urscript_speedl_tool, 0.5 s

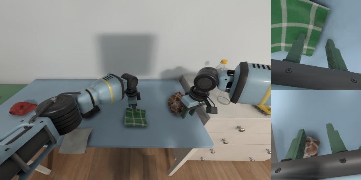R 256 416 310, 0 100 0, -94 0 -35, 40. L -3 507 429, 14 99 0, -1 0 100, 40. Base. Head 0 40. Camera 1340, 0 64 77, 100 0 0

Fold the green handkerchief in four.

speedl(in_tool([0.000, 0.000, 0.000, 0.00, 0.00, 0.00]), a=5) # right
rq_move(162) # right
speedl(in_tool([-0.001, 0.033, -0.017, -0.25, 0.09, -0.01]), a=5) # left
rq_move(162) # left
set_base([0.000, 0.000, 0.000])
set_head([0.00, 0.00])
